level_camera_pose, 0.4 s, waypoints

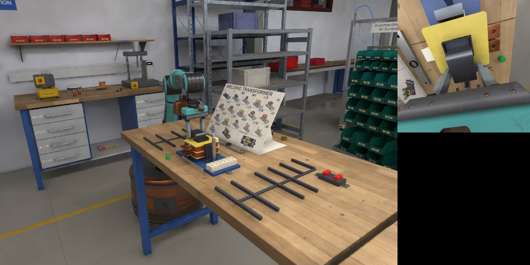R -27 389 1182, 0 100 0, -84 0 -55, 60. Base. Camera 495, -1 31 95, 100 3 0
R493597546500600500416500445060 B500500500

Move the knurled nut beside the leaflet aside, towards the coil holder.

R493583545500600500416500445060
